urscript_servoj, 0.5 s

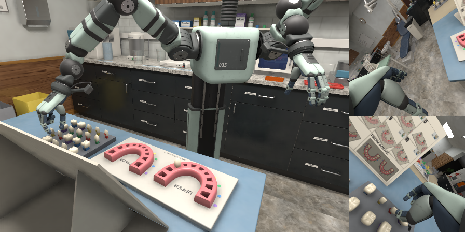R joints 134 39 -72 99 -43 11 -8, 281 -666 93, 0 0 -100, 70 -71 0, 15, tips 12 20 104, 13 59 105, 6 36 62, -9 34 55. L joints 145 11 55 117 54 -2 12, 471 45 230, 0 0 -100, -100 0 0, 81, tips 13 10 103, 18 -89 104, 3 -89 105, -11 -90 102. Torso joints 756. Base. Camera 933 -408 395, -90 19 -39, 20 98 2
servoj([2.3397, 0.6740, -1.2620, 1.7233, -0.7570, 0.1842, -0.1428]) # right
rq_move(208) # right
set_thumb([0.012, 0.020, 0.104]) # right
set_index([0.013, 0.059, 0.105]) # right
set_middle([0.006, 0.036, 0.062]) # right
set_ring([-0.009, 0.034, 0.055]) # right
servoj([2.5264, 0.1834, 0.9592, 2.0507, 0.9475, -0.0339, 0.2116]) # left
rq_move(0) # left
set_thumb([0.013, 0.010, 0.103]) # left
set_index([0.018, -0.089, 0.104]) # left
set_middle([0.003, -0.089, 0.105]) # left
set_ring([-0.011, -0.090, 0.102]) # left
set_torso([0.756])
set_base([0.000, 0.000, 0.0000])

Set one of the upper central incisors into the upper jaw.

servoj([2.3195, 0.7828, -1.2531, 1.6183, -0.8191, 0.1627, -0.2368]) # right
set_index([0.013, 0.058, 0.105]) # right
set_middle([0.006, 0.036, 0.061]) # right
servoj([2.5259, 0.1844, 0.9583, 2.0506, 0.9473, -0.0335, 0.2104]) # left
set_base([0.000, 0.000, -0.0001])
